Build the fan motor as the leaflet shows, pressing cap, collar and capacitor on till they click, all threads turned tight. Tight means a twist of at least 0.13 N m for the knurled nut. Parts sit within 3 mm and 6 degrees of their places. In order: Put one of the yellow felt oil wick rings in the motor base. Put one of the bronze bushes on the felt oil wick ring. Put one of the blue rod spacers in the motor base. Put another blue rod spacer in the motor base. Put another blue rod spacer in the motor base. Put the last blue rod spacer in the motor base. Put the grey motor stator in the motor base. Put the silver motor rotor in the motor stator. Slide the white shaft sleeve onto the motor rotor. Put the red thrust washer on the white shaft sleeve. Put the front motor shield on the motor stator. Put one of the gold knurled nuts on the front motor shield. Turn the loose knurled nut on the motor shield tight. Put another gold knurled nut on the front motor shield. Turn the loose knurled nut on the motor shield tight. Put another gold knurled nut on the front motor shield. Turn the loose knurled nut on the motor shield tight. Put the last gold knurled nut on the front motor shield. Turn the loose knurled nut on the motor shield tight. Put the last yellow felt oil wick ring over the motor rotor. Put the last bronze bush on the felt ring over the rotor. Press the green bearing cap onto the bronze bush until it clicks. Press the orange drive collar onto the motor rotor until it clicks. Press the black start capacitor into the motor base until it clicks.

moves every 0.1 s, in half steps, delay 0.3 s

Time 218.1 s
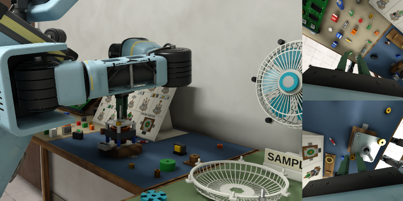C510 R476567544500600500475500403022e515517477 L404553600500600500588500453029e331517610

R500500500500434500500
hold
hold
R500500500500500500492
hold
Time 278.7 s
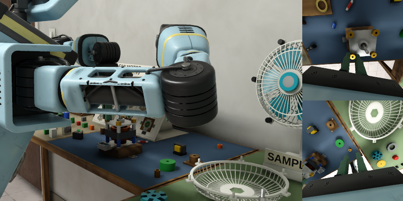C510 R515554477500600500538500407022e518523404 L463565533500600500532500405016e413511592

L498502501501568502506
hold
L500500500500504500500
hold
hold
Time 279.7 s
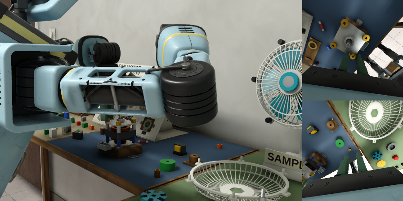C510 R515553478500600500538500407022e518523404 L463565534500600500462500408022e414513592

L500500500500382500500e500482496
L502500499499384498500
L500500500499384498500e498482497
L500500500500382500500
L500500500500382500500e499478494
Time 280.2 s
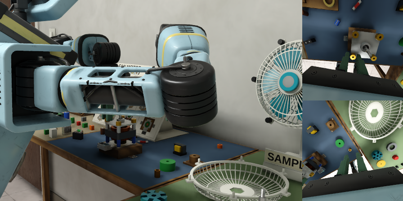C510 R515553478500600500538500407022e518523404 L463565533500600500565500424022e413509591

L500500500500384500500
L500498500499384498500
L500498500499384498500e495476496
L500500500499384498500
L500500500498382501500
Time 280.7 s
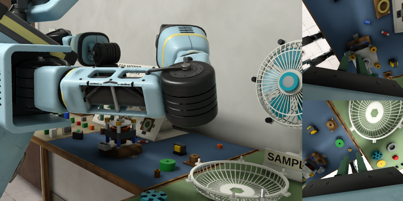C510 R515554477500600500538500407022e518523404 L463565533500600501597500523022e413504590

L499500498498382501500e499474489
L500500500500384500500
L500500500500384500500
L500500500499384498500e496472489
L500500500500384500500
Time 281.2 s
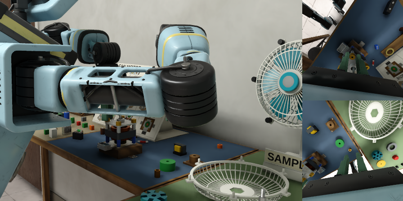C510 R515554478500600500538500407022e518523404 L463565533500600500524500597022e412498589

L500498500500382500500
L502498499499382498500e496468484
L500500500499384498500
L500500500500384500500
L500500500498384501500e497464474
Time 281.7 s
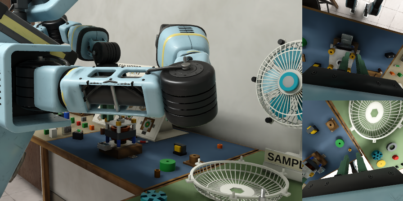C510 R515554477500600500538500407022e518523404 L463565533500600500424500566022e411490585

L500500500498388501500
L500500500500406500500
L500500500500426500500
L499500498500438500500e494460464
L499500498500448500478e492434431
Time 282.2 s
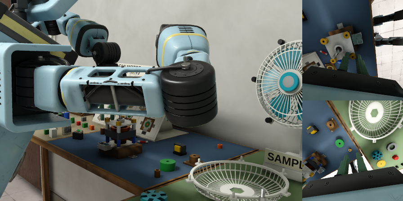C510 R515554477500600500538500407022e518523404 L463565533500600500406500466022e410481580

L500498500500470500500e494450444
hold
hold
hold
hold
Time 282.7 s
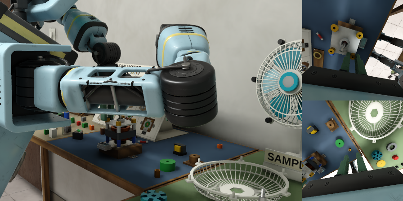C510 R515553477500600500538500407022e518523404 L463565533500600500430500428016e408470568

L500498500500548500500
L500498500500598500500e504544553
L500498500500616500500e507570571
L500498500500616500500e507570562
L500498500500614500500
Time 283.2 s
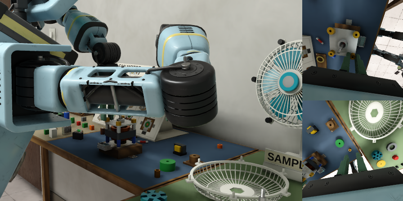C510 R515554477500600500538500407022e518523404 L463565533500600500415500448015e409471569

L500500500500616500500
L500500500500616500500
L500500500500616500500
L500500500500616500500
L498500501500618500500e502526512
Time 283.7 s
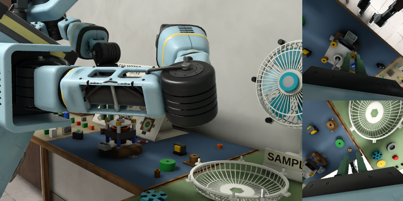C510 R515553477500600500538500407022e518523404 L463565533500600500415500552015e410486583

L498500501501618502500
L498500501501616502500
L498500501500616500500
L498500501500616500500e502520508
L498500501502618499500
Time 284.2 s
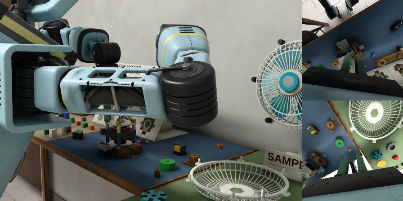C510 R515554477500600500538500407022e518523404 L464565533500600500507500600015e411495587

L498500501503618501500
L499500503503616501500
L499500503501616502500
L499500503500618500500e500514504
L499500503500618500500
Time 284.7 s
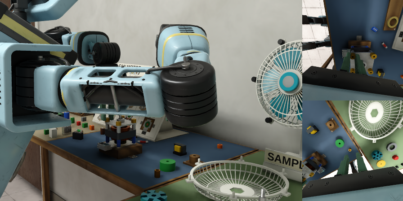C510 R515554477500600500538500407022e518523404 L463565533500600500592500539015e412502590

L499500503502616499500
L499502503502616499500
L499502503502616499500
L499502503503616501500
L501502502503618501500e503512501
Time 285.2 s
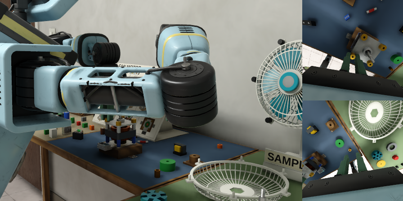C510 R515554477500600500538500407022e518523404 L463565533500600500577500436015e413507591

L501502502501618502500
L501502502500616500500
L501502502500608500510e499508503
L500502500502568499507
L500500500502526499500
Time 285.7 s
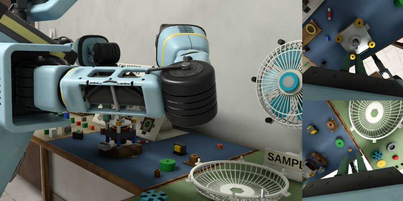C510 R515553477500600500538500407022e518523404 L463565533500600500478500402015e413512592

hold
hold
hold
L499500498498450501500
L499500498498402501500
L500500500500384500500
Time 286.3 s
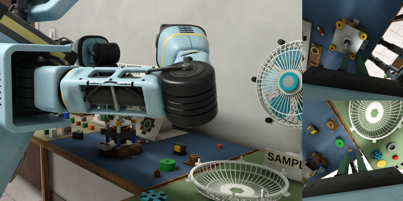C510 R515553478500600500538500407022e518523404 L463565534500600500440501420022e414513592

L500500500500384500500e496482500
L500500500500384500500
L500500500500382500500
L500502500500382500500e498480497
L500500500499384498500
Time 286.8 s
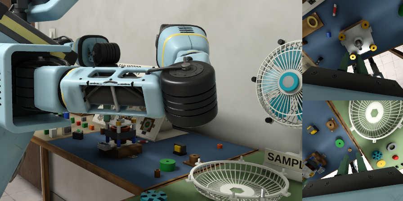C510 R515554478500600500538500407022e518523404 L463565533500600500515500401022e413511592

L500498500499384498500
L500500500498384501500
L502500499500382500500e497476495
L500500500500382500500
L500498500499384498500
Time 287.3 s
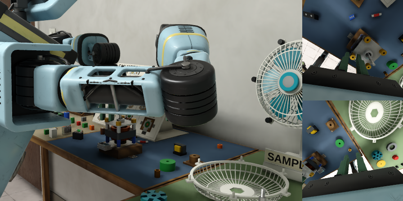C510 R515554477500600500538500407022e518522404 L463565533500600500595500469022e413506591

L500500500499384498500e495478496
L500500500500384500500
L500500500500384500500
L500500500499382498500e497474490
L500500500500382500500
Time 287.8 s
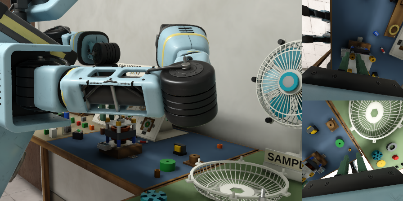C510 R515553478500600500538500407022e518523404 L463565533500600500571500570022e412500589

L500498500500384500500e497468486
L500500500497384499500
L500500500499384498500
L500500500500382500500e497466481
L500500500500382500500
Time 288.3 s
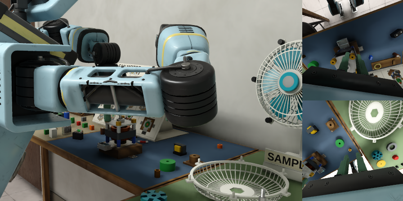C510 R515554478500600500538500407022e518523404 L463565533500600500470500595022e411493587

L500500500500384500500
L500500500497384499500
L500498500497388499500e495464475
L500498500500406500500
L500500500500426500500
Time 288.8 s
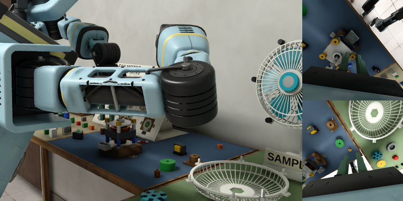C510 R515554477500600500538500407022e518523404 L463566533500600501401500517022e410485582

L499502498500436500500e497460461
L499500498500448500478e493438430
L500498500500472500500e493454447
hold
hold
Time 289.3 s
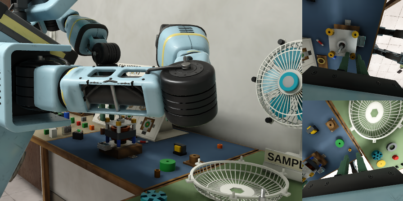C510 R515554478500600500538500407022e518523404 L463566533500600500421500438022e409475574

hold
L500498500500500500500
hold
hold
hold
hold
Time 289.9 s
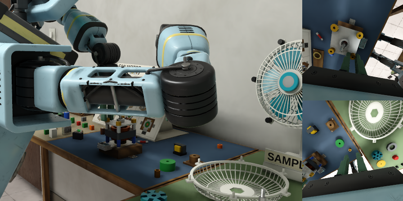C510 R515554478500600500538500407022e518523404 L463566533500600500430500429016e408470568

L500496500
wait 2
L500496500500548500500
L500496500500598500500e504544553
L500496500500616500500e508572573
L500496500500616500500
L500496500500616500500
L500496500500616500500
L500498500501616502500
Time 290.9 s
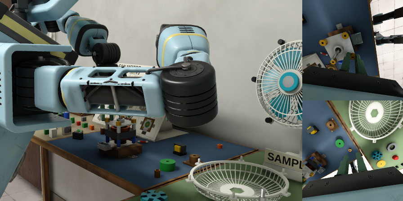C510 R515554478500600500538500407022e518523404 L463566533500600500401500489016e409478577

L500498500501616502500
L500498500500616500500
L498498501500616500500
L498498501500616500500
L498498501502616499500
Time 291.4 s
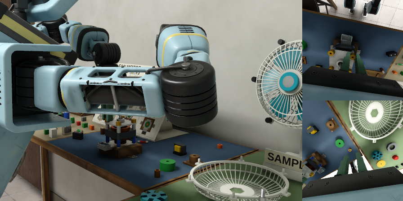C510 R515554478500600500538500407022e518523404 L463566533500600500445500583016e411490585

L498498501502618499500e502520508
L499498503501618502500
L499498503501616502500
L499498503502616499500
L499498503502618499500e502516503
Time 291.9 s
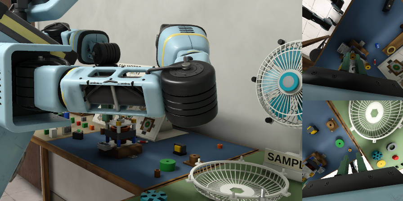C510 R515553477500600500538500407022e518523404 L463566533500600500549500587016e412498589

L499498503502618499500
L499498503502616499500
L499498503502616499500
L499498503502618499500e503512501
L499498503502618499500
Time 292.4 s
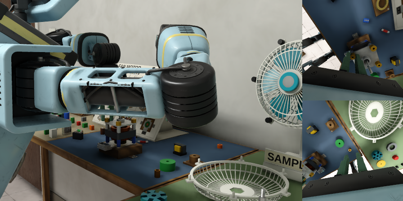C510 R515554477500600500538500407022e518523404 L463566533500600500600500496016e412504590

L499498503502616499500
L499498503502616499500
L499498503502618499500e501510502
L499498503503618501500
L499500503503616501500
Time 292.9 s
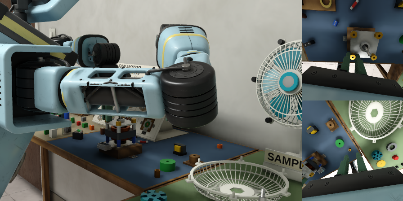C510 R515554477500600500538500407022e518523404 L463566533500600500543500409016e413510592

L499500503502608499510
L499500503502568499506
L500500500501526502500
L499500498
L499500498500500500500
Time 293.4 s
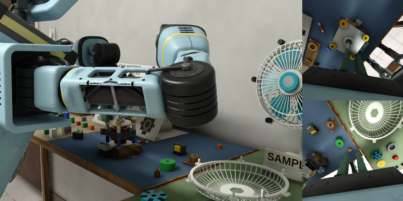C510 R515554477500600500538500407022e518523404 L463566534501600500445500417023e413514592

hold
hold
hold
hold
hold
L500502500
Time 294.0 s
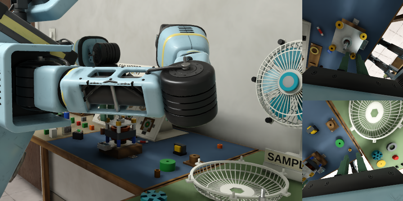C510 R515554477500600500538500407022e518523404 L463565533500600500440500420022e414514592

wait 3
L500500500500454500500e501490497
L500500500500408500500
L500500500500390500500e500484500
L500500500500390500500
L500500500500390500500e500482496
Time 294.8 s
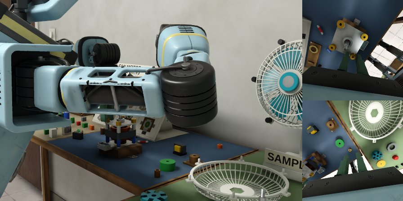C510 R515553478500600500538500407022e518523404 L463566533500600500452500412022e414514592

L500500500500388500500
L500500500499388498500
L500498500499390498500e498482497
L500500500500390500500
L500500500500390500500
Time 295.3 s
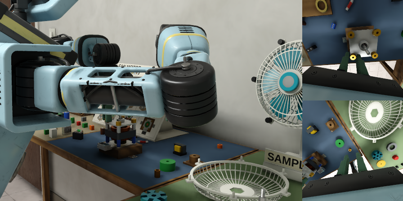C510 R515554477500600500538500407022e518523404 L463566533500600500551501414022e413509591

L502500499499390498500e498484497
L500500500499388498500
L500500500498388501500e497478495
L500498500498390501500
L500500500500390500500
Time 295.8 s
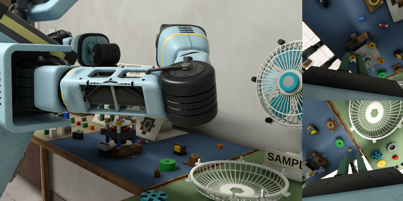C510 R515554478500600500538500407022e518523404 L463566533500600500600500500022e413505590

L500500500500390500500
L500500500500390500500e497472490
L500500500499390498500
L500500500499388498500
L500500500500388500500
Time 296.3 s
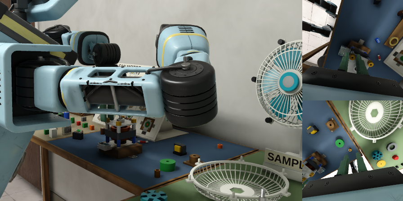C510 R515554478500600500538500407022e518523404 L463566533500600500551500586022e412500589

L499500498500390500500e498470485
L500498500500398500500
L500498500500436500500
L500500500500476500500
hold
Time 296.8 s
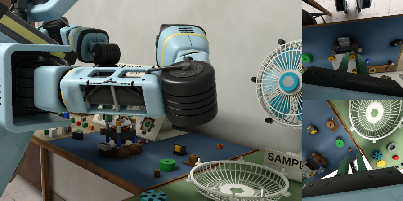C510 R515554478500600500538500407022e518523404 L463566533500600500451500587022e411492586

L500500500500502500492
L500500500500502500500
L500500500500500500492
L500500500500500500493
hold
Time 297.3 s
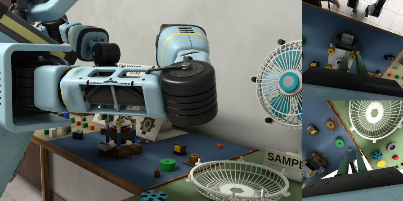C510 R515554478500600500538500407022e518523404 L463566533500600500429500570021e411490585

hold
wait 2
L500500500500544500500
L500500500500590500500
L500500500500606500500
L500500500500608500500e503524510
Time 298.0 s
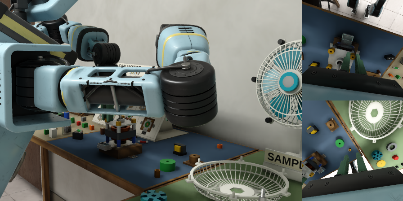C510 R515554478500600500538500407022e518523404 L463566533500600500429500570015e411490585

L500500500500608500500
L498500501501608502500
L498500501501608502500
L498500501500608500500e501518506
L498500501500608500500
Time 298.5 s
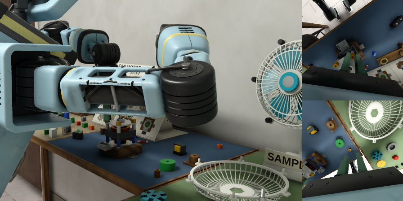C510 R515554477500600500538500407022e518523404 L463566533500600500514500599015e412497588

L498500501500608500500
L498500501502608499500
L498500501502608499500e502516503
L498500501501608502500
L498500501501608502500
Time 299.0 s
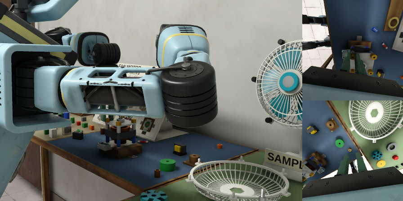C510 R515554477500600500538500407022e518523404 L463566533500600500591500540015e412503590

L498500501500608500500e503512501
L498500501500608500500
L498500501501610502500
L498500501501608502500
L498500501502598499500
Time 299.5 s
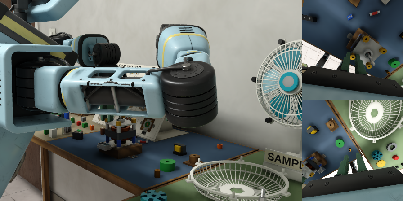C510 R515553478500600500538500407022e518523404 L463566533500600500583500445015e413508591

L498500501502580499500
L498502501500548500500
hold
hold
hold
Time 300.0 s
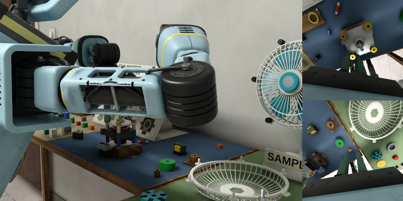C510 R515554477500600500538500407022e518523404 L463566533501600500507500400016e413512592

L501500502501534502500e502496499
L501502502501568502500
L498502501502580499500
L498500501502574499500
L500500500500546500500
